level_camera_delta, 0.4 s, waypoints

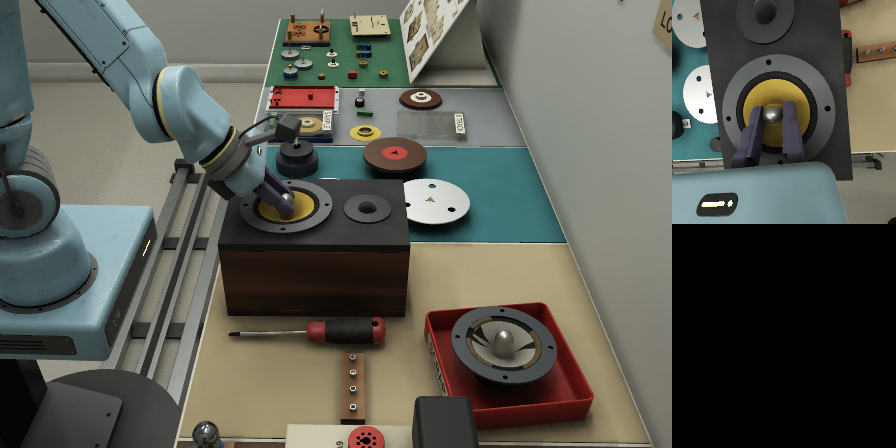R -71 501 716, 65 76 2, 4 -1 -100, 21. Base. Camera 641, 0 60 80, 100 1 0

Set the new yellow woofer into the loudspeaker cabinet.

R500505500500500500479 B500500500
